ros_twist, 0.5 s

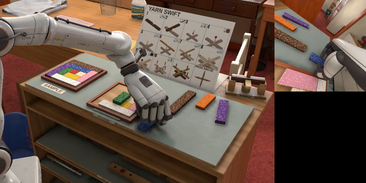R 594 94 878, 1 -3 -100, 54 -84 3, 15, tips 24 39 154, 25 90 156, 9 62 100, -14 57 89, -30 56 80. Base. Camera 287 -770 1563, 24 82 -52, 96 -27 1

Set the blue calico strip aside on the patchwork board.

twist: {linear: {x: -0.001, y: 0.004, z: 0.031}, angular: {x: 0.00, y: 0.00, z: 0.04}}
gripper: {position: 0.000}
thumb: {thumb_x: 0.002, thumb_y: 0.009, thumb_z: -0.002}
index: {index_x: 0.004, index_y: -0.008, index_z: -0.003}
middle: {middle_x: 0.000, middle_y: 0.002, middle_z: -0.012}
ring: {ring_x: 0.000, ring_y: 0.002, ring_z: -0.010}
little: {little_x: -0.001, little_y: 0.005, little_z: -0.007}
cmd_vel: {linear: {x: 0.000, y: 0.000}, angular: {z: 0.000}}
